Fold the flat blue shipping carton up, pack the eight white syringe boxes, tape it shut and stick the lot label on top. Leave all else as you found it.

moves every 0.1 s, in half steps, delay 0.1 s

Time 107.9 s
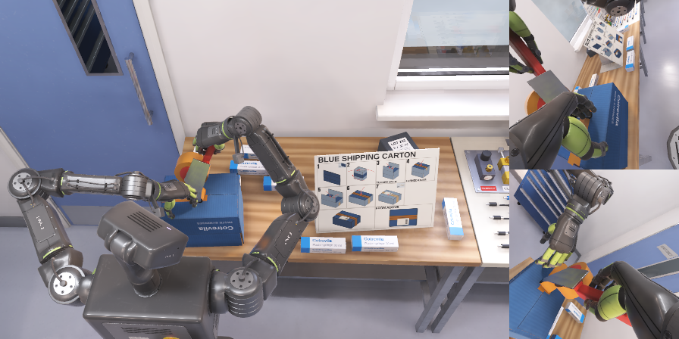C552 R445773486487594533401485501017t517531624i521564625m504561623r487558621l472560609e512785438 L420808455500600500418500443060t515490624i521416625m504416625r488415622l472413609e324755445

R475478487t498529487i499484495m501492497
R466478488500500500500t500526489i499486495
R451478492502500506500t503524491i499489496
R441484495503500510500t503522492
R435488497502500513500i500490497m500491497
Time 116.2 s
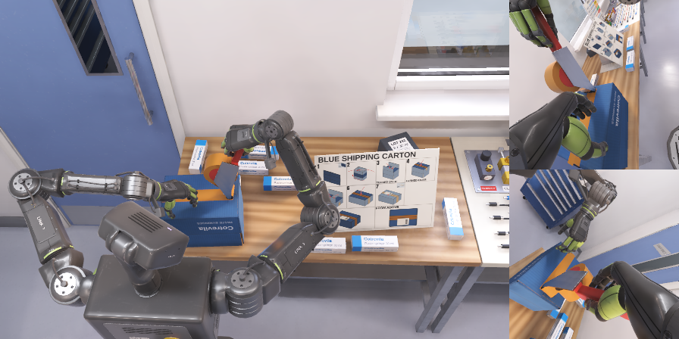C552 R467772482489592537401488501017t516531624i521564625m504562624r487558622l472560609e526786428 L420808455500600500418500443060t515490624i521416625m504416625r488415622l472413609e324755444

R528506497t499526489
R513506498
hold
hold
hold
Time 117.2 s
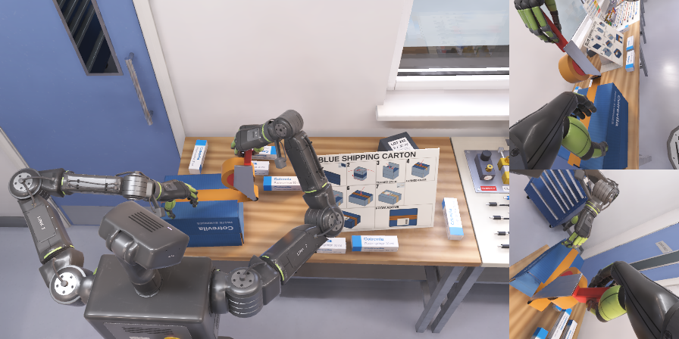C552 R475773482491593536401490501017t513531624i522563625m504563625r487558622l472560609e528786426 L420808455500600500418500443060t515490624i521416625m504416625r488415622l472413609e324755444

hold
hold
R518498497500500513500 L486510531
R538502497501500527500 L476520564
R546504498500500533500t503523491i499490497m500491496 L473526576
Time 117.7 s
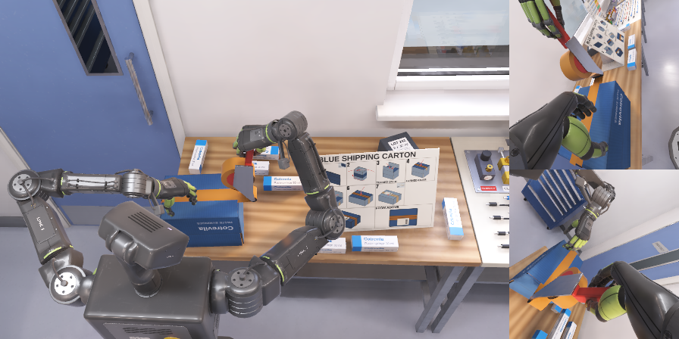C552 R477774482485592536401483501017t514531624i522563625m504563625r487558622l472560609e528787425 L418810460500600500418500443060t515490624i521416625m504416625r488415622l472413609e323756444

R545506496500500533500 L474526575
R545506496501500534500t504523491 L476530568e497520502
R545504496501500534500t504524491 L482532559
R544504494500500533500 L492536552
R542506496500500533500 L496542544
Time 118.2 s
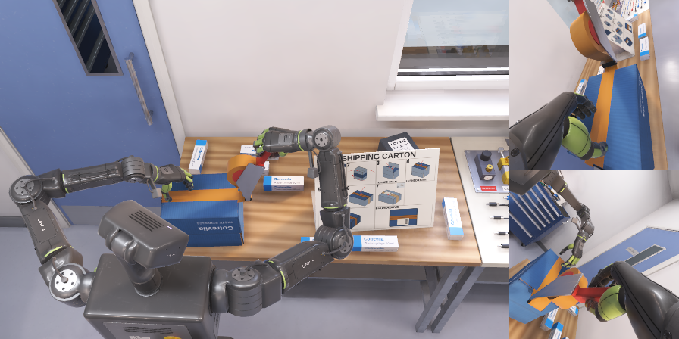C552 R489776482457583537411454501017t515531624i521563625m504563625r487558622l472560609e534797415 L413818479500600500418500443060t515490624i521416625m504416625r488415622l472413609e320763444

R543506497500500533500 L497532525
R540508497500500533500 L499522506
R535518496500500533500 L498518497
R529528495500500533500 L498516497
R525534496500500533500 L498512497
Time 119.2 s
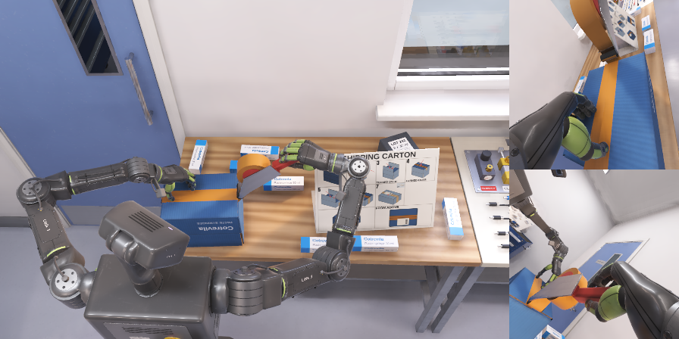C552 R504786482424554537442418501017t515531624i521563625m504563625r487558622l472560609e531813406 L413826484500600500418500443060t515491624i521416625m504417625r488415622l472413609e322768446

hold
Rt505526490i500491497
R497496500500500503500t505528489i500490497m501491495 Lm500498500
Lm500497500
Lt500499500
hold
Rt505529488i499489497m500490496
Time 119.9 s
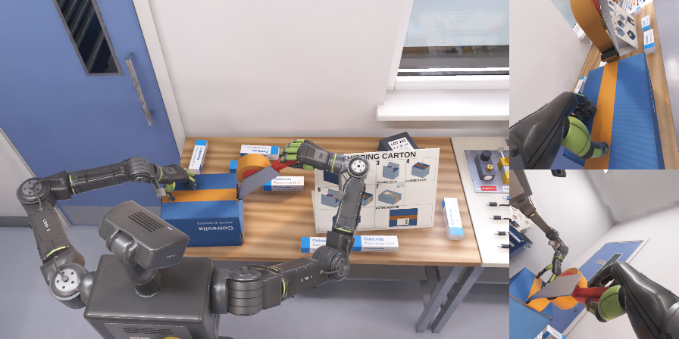C552 R504786482424554537442418501017t515531624i521562625m505562624r487558622l472560609e531813406 L413826484500600500418500443061t515491625i521416625m504415625r488415622l472413609e322768446

Lm499498501
R492498499500500497500 Lt501498500
R483506501503502488500t505528489i499490497
R476510501502502483500t505526490i500491497m500491496
R476510501502502486500t504525491m500492496
R477508500500502497500t505523491i500492497
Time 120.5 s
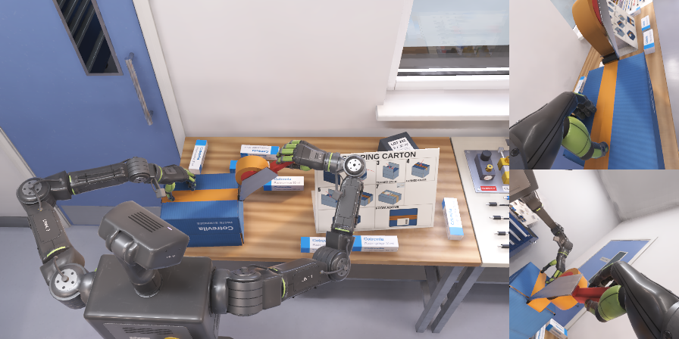C552 R501787482429560538436423500017t515531624i521562625m504562625r487558622l472560609e532813406 L413826484500600500418500443061t515491624i521416625m504415625r488415622l472413609e322768446

R477504500501502514500t505523492i499494498
R478508501500500520500t505523492 Lm500498501
Rt506530488i499494498 Lt503496500
R483504501t507533487i499494498m500493497
R483504501t507534487i500494498 Lt504494500m501496501
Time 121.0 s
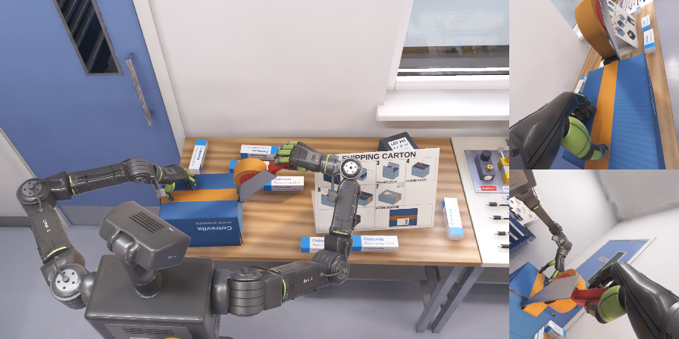C552 R499788482428557539438422501017t514528624i521559624m504560624r487558622l472560609e531815405 L413826485500600501418500443063t513494624i521416625m503417625r488415622l472413609e322768446

Rt507535486i500493498 Lt504493500
R484512502 Lt504492500m501495501
R483524501t507534487i499494498e494516492
R483534501t504531488i499489495m501495498e492522489 Lt504492501
R486534501t503528490i499488495 Lt504492501
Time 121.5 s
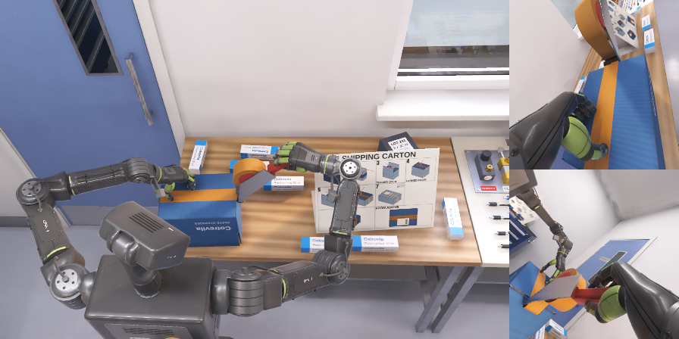C552 R499789482428557539438422501017t515529624i521561625m504561624r487558622l472560609e531815404 L413826485500600501418500443062t514493624i521416625m504417625r488415622l472413609e321768446

R491522502500500500500t503526490i499489496 Lt505492501
R499496506499498486500t504528489i499488496m500493498 Lt505491500m500496501
R502468509499498476500t504528489i500486496
R499442508501500474500t503529488i500485495m500492497 Lt505491500
R493424508501502474500i500487495
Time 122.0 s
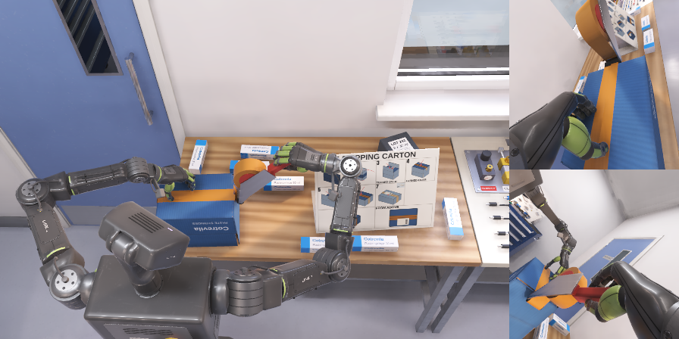C552 R499790483433564538431427500017t515530624i521562625m504562625r487558622l472560609e532812406 L413826485500600501417500444061t514491624i521416625m505414625r488415622l472413609e322768446

R483416511501502474500t503527490i499489496 Lt505493500
R474408515499502473500t503525491i499490496m500494498 Lm499499501
R468408517499500473500t503523492i499491497
R467410515502500473500t503522492
R467408515502500473500t503521493i499492497m500495498 Lt504494500m500499501
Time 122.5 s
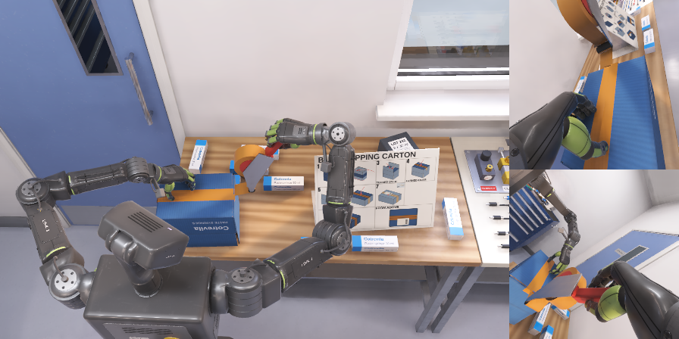C552 R495768487453579538414449501017t514530624i521562625m504562625r487558622l472560609e532792419 L413826485500600501417500444060t515490624i521416625m504415625r488415622l472413609e322768446

R474428509501500479500
R487462502t502522493i500491497m501494498
Rt502523492i500489497 Lt503496501
Rt502525490i500489496
Rt502525491m500493497 Lm499499501
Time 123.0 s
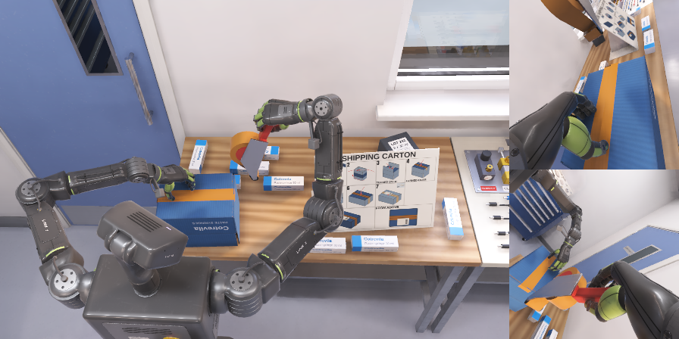C552 R490755490466586539407463501017t515530624i521562625m504563625r487558622l472560609e527778427 L413826485500600501417501444059t516489624i521416625m504415626r488415622l472413609e322768446

Rt502523491 Lt502497500
R499494498500500500500t502524491
R499496498
hold
Lt502497500m500498500
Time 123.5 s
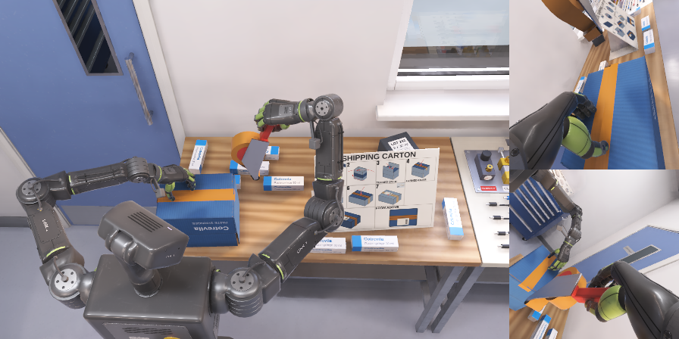C552 R491755490466586539407463501017t515530624i521562625m504562625r487558622l472560609e527778427 L413825485500600501417500444059t516490625i521416625m504416626r488415622l472413609e322768446

hold
Lt502498500
R499502496500500503500t503525490
R510526487500502513500
R521552479501502524500
R529568473502502529500e535580443 Lt501499500m500499500
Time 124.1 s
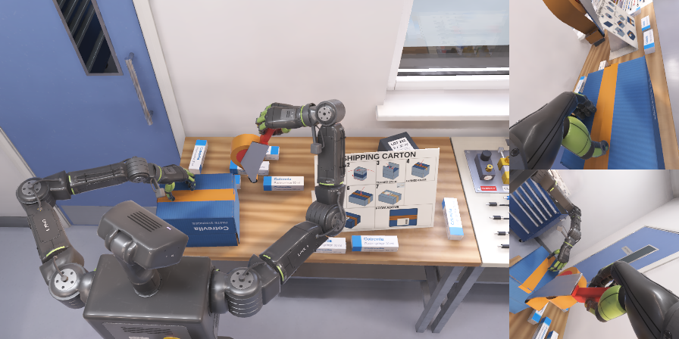C552 R492760488462584539409458502017t515531624i521562625m504562625r487558622l472560609e529781425 L413826485500600500417500444059t516489624i521416625m504415625r488415622l472413609e322768446

R527568472502502529500t502526490i499488496m500492497
R523564475502502526500 Lt501499500
R516560478501500524500t503527490
R509560483500500523500t503526490i499489496
R505560486500500520500
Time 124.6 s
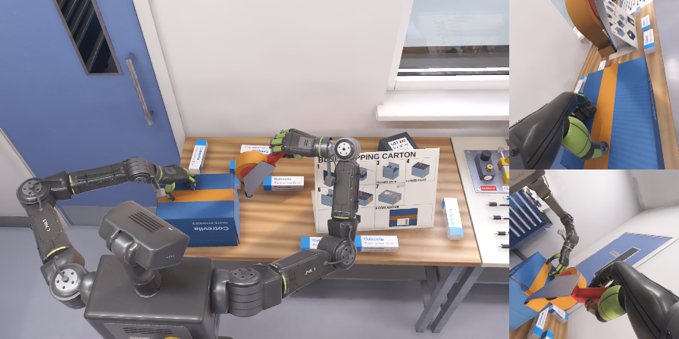C552 R498778482444572541422437502017t515530624i521562625m504562625r487558622l472560609e535802409 L413826484500600500418500443060t516490624i521416625m504416625r488415622l472413609e322768446

R503560488501500517500t503525491i499490497m500493497 Lm500499501
R502554489501498517500 Lt501499500
R500530493
Rt503524492
Rt502523492i500491497 Lt500499500m500498501
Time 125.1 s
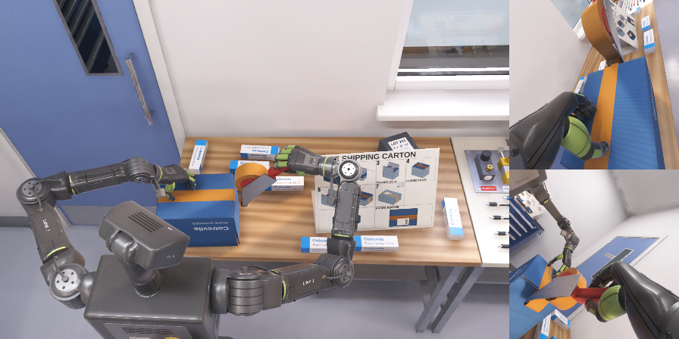C552 R499791480435564541430428501017t514530624i520562625m504562625r487558622l472560609e533814401 L413826484500600500418500443060t516491624i521416625m504416625r488415622l472413609e322768446

R498496497t502522492i500492497 Lt500499501
R496496498500500503500t503521493m501494498
R487496500501502504500
R476494501t503524492
R473494501502502503500t503524491
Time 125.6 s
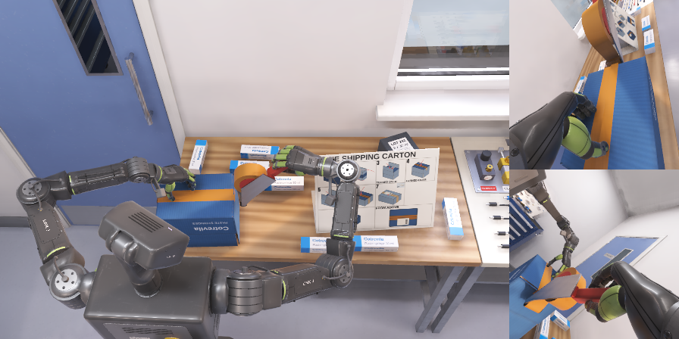C552 R498791480435563542431428502017t514530624i521561625m504562625r487558622l472560609e533815401 L413826484500600500418500443060t515491625i521416625m504416625r488415622l472413609e322768446

R474496499 Lm501497501
R479498499501500504500
R482496499500500507500t504526491i500492497m500493497
R486496498t505528489 Lt499500500
Ri500494498
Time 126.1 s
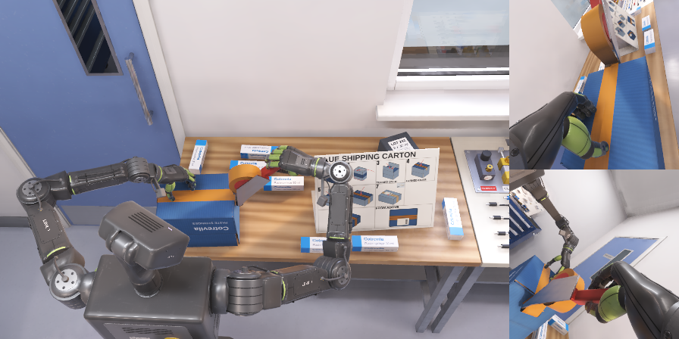C552 R493791481435562543432427502017t512527624i521558624m504561625r487558622l472560609e532817401 L413826485500600500418500443060t515491625i521416625m504416625r488415622l472413609e322768446

Rt506529490i500495499m500495498
hold
Lt499499500
R484498499500498510500t506527491i499497499m500496498
R477498500500498513500t506526492i499498499
Rt507525493i499500500m500498499 Lm500496501
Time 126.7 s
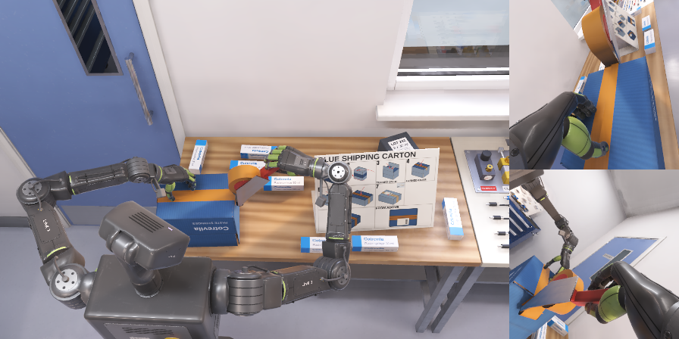C552 R492791481434562543432426502018t512525625i521557624m504560624r487558622l472560609e531818401 L413826485500600501418500443060t515491625i521416625m504416625r488415622l472413609e322768446

R486498498i500497499m500501500
Rm500501500
R492498499t505526493m500498500 Lm500496500
R492500499i500499500
R492510499e496508495
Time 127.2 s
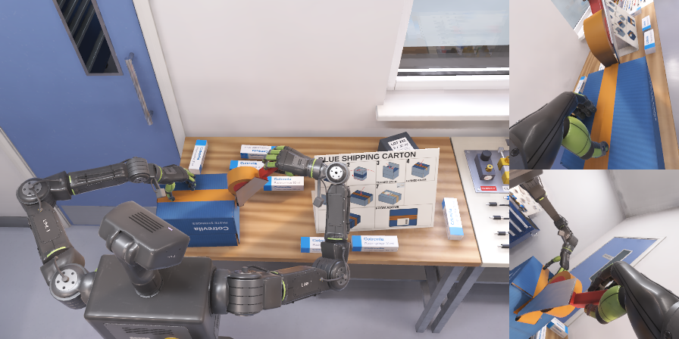C552 R490791481434561544433426502019t511523625i520555623m504559624r487558622l472560609e531818401 L413826484500600501418500443060t515491624i521416625m504416625r488415622l472413609e322768446

R494516499500498507500t506526493m500500499e497510492
R510502500498498501500t506524494i500501500e503496500
R523480500498498494500t506522495e511476512 Lm499498501
R528464501500500490500t505521494i500499499e516464518
R525456503500500487500t503522494i500495498m500496499 Lm499499501
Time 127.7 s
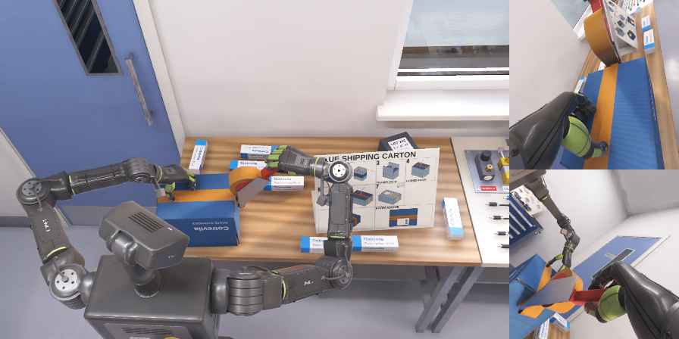C552 R494791481437565543429429502018t513526625i521558624m504561624r487558622l472560609e533816401 L413826484500600500418500443060t515490624i521416625m504414625r488415622l472413609e322768446

R508446507501500484500t503523493i500494498m500495499
R488432511499500483500t503527491i500492497m500494498 Lm500500501
R475424514500500480500
R472422513500500480500t503526491i499493497m500495498
R471422512500500480500t503525492
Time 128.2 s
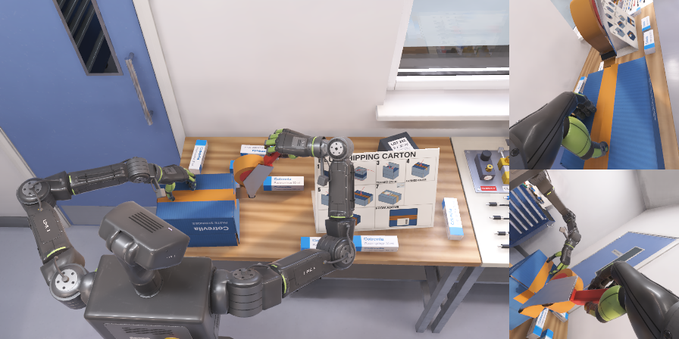C552 R493775484449575542417444502017t513527625i521557624m504560624r487558622l472560609e535802410 L413826484500600501418500443061t515491624i521416625m504415626r488415622l472413609e322769446

R471422512500500480500t502524492
R471420515501500479500 Lm499500500
R472424513501502482500
R482452506502502489500 Lm500501500
R493482500
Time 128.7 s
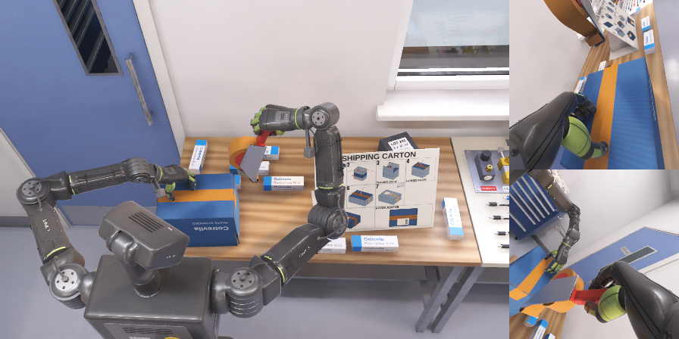C552 R487756488465584542408461502017t513527625i520558624m504560624r487558622l472560609e530783424 L413826484500600500417500443060t515491624i521416625m504415625r488415622l472413609e322768446

hold
Lt500500499
R498494497500500500500 L492508496t500495500i500505501m500505500r500505500l500505500
L484480495
Rt501524492 L468450491500502500500i500504500e475470481
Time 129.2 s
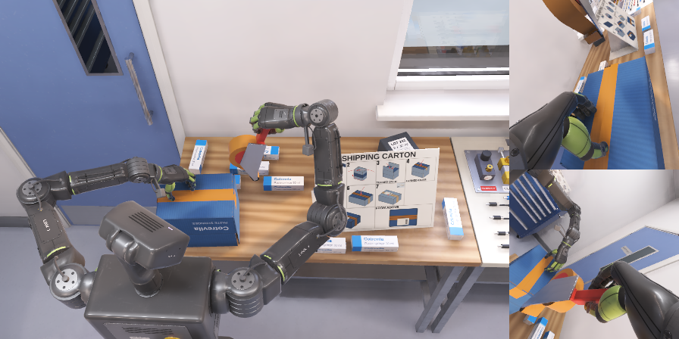C552 R487756488466584542408462502017t513527625i520558624m504560624r487558622l472560609e529781425 L413826484500600500418500443060t515491624i521416625m504415625r488416622l472415609e322769446

L434444482500504500500t500492500i500504500m500501500
L397464473500506500500t502476496i500512498m500506499
L381482470500508500500t500501500i500499500m500501500
L380490471500508500500i500496500
Rt500523492 L382492474498508501500
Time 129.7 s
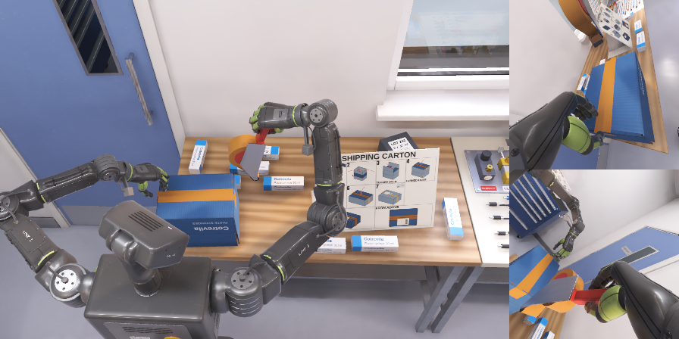C552 R487755488466584542408462502017t513527625i520558624m504561624r487558622l472560609e529781425 L390816479500600501415500448038t515477624i521425625m504422625r488420622l472419609e305766433

L382492474498508501500
L384494473498508501500
L385494472498508501500
Rt501525492i500492497m500494497 L384492473498508501500
R499496496500500500500 L391492475498508501500
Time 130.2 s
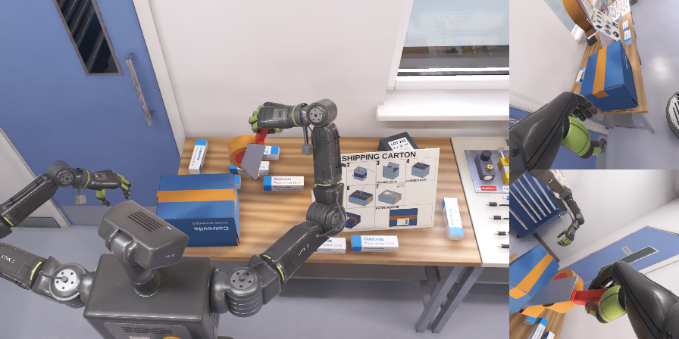C552 R487755488466584542408462502018t512527625i520558623m504561624r487558622l472560609e529781425 L362815473500600501412500453050t515486624i521421625m504421625r488420622l472419609e289771408

L432494484
L478498494
Rt501526492i500491497m501493498
Rt501527491 L504498499500500500500
hold
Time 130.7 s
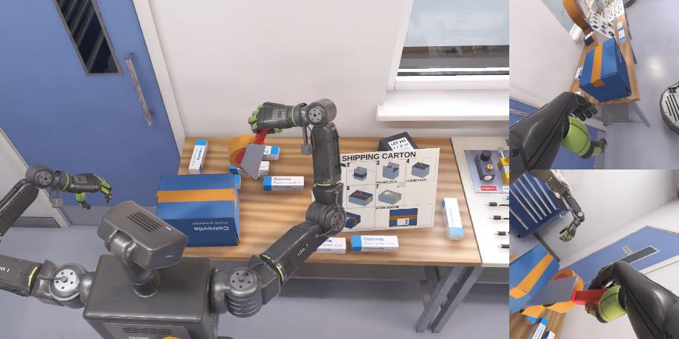C552 R487756488467584542407462502017t512527625i521557623m504561624r487558622l472560609e529781425 L347814470500600500410500456050t515486624i521421625m504421625r488420622l472419609e286773398

Rt501525492i500493497m500494497
Rt501523493 B507499500
Rt501522494i499494498 B519499500
Rt501522493i499494498m500494498 L501500504 B531498500
Rt501523493 B540497500
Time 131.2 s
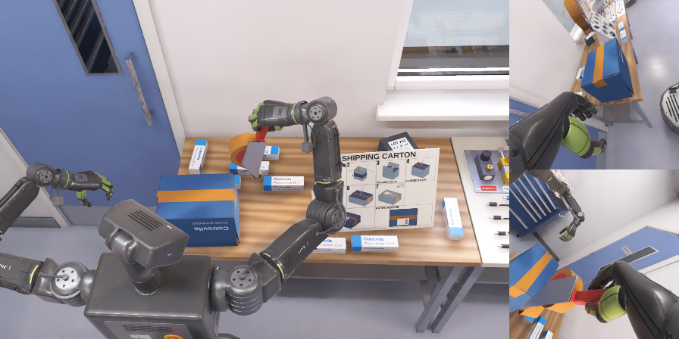C552 R487755491467584543407462502018t512527625i521557623m504561624r487558622l472560609e529781429 L348813473500600501410501456050t515486624i521421625m504421625r488420622l472419609e287773402

B545496500
B545497500
B538497500
Rt501521494 B528498500
B515499500
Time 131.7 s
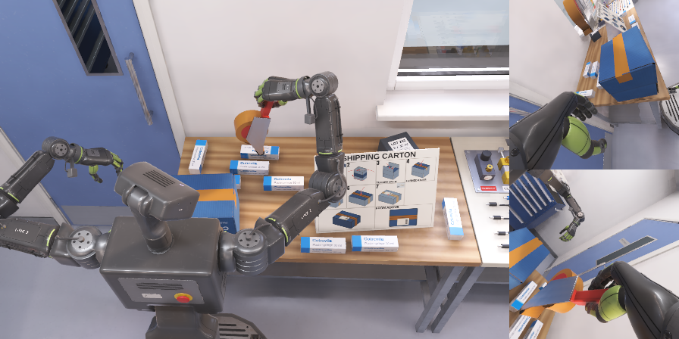C552 R491756518467585541407462502018t512527625i520558624m504561624r487558622l472560609e533781451 L352815498500600499410500456050t515486624i521421625m504421625r488420622l472419609e290773424

Ri500494498m500495498
hold
Rt501521494i500495498
Rt501520494
hold
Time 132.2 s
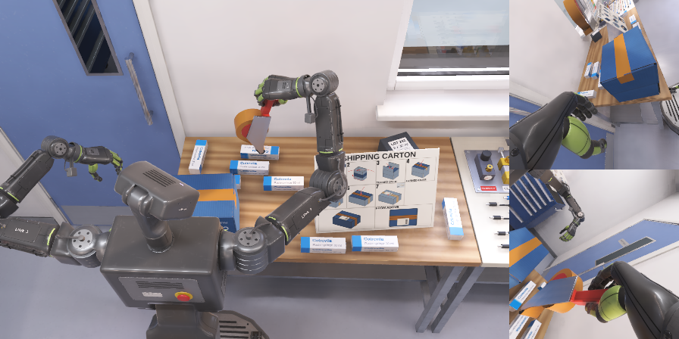C552 R491755516467584542407462502018t512526625i521557624m504561624r487558622l472560609e534781454 L351813498500600501410500456050t515486624i521421625m504421625r488420622l472419609e290773427

hold
Rt501521494i500494498
hold
R501494492t501522494m500494498
hold
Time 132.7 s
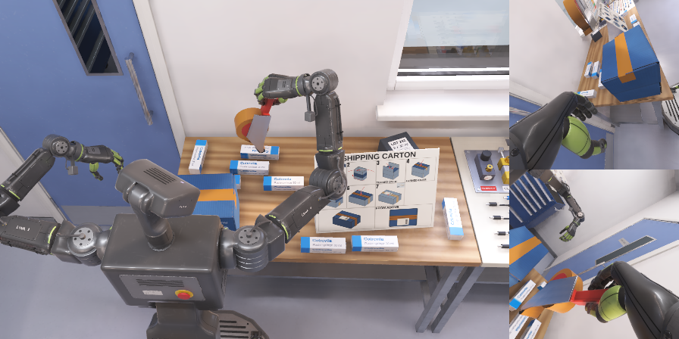C552 R491755518467584542407462502018t512526625i521557624m504561624r487558622l472560609e534781454 L352814499500600500410500456050t515486624i521421625m504421625r488420622l472419609e290773428

Re503496498
Re516482485
R500494497t501520494i499495498m500495498e525476473
Rt501519495e525472473
Rt501518495i499496498e523472475
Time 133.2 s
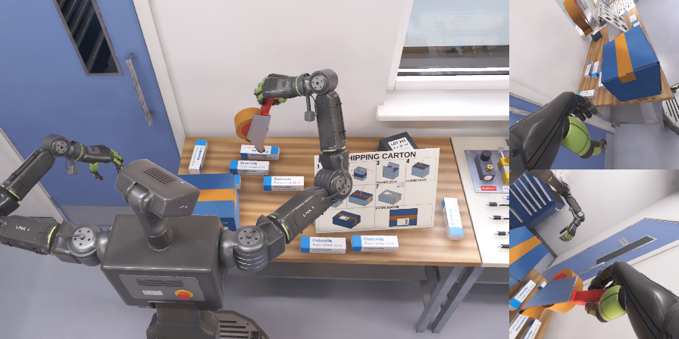C552 R491756518467585542407463502018t512526625i521557624m504561624r487558622l472560609e537778451 L352814499500600500410500456050t515486624i521421625m504421625r488420622l472419609e290773428

Re521470474 Le500498503
Re516470478
R500498497t501520494i500494498e515474476
Rt501521494e513470478
Rt501522493m501494497e510476480
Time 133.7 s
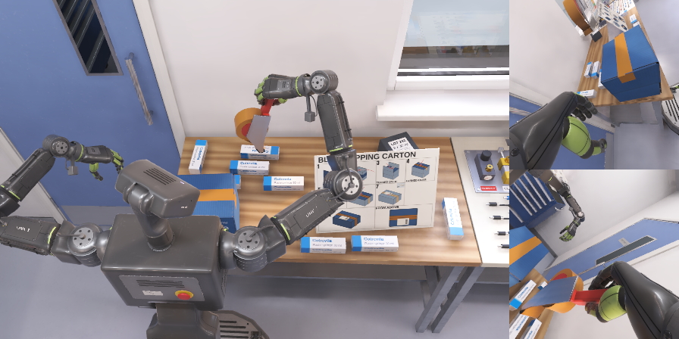C552 R491756518467585542407463502018t512526625i520558623m504561624r487558622l472560609e542770444 L352814499500600500410500456050t515486624i521421625m504421625r488420622l472419609e290773428

R502494496
Rt501521494
Rt501522493i500493497
Rt501523493
hold
R502506499500498497500t502524492i500493497m500493497l500499500
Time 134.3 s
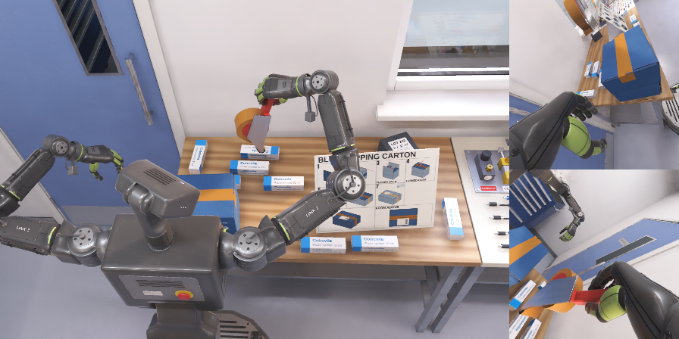C552 R491756518467584542407463502017t512527625i521557623m505561624r487558622l472560609e543767442 L352814499500600500410500456050t515486624i521421625m504421625r488420622l472419609e290773428

R508532507503494485500i500492497
R512556516507490472500t502525492
R516564521506486468500
R515562519506486468500l500501500
R513562518507488470500e493500510
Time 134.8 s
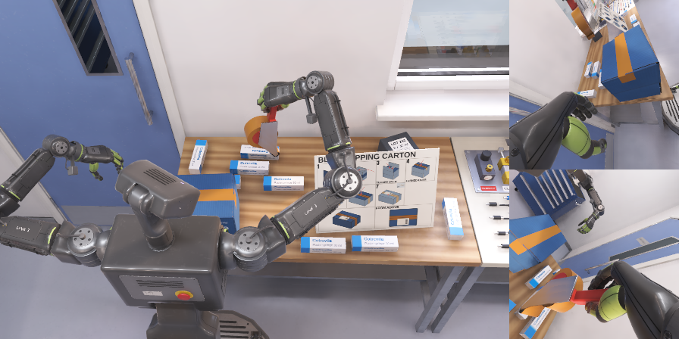C552 R495769522481588543402483493017t512527625i521558623m505561624r487558622l472559609e542768444 L352814499500600500410500456050t515486624i521421625m504421625r488420622l472419609e290773428

R515560516507488470500
R515560516506488468500
R513564518506488468500
R515564519509488468500
R515564519509488468500
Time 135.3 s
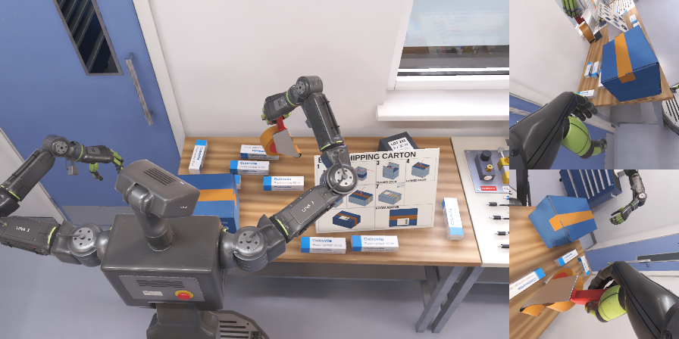C552 R499787528503588548403513482017t512527625i521558623m505561624r487558622l472560609e539770448 L352814499500600500410500456050t515486624i521421625m504421625r488420622l472419609e290773428

R513562518506488468500t501523493l500499500
R513564518506486468500
R515562516506486468500e490506513
R515564516507488467500 L500498497
R515564516507488467500
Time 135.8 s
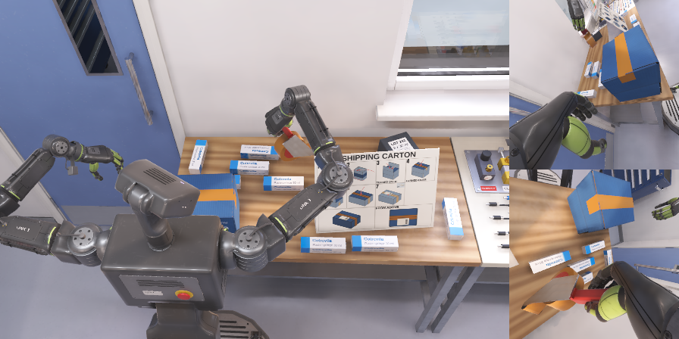C552 R504806535523581554414543472017t513528625i521559624m505561624r487558622l472559609e537773451 L352814499500600500410500456050t515486624i521421625m504421625r488420622l472419609e290773428

R513566518507488467500t500521493l500501500
R515564519509488468500
R512552513507488472500
R506526505
hold
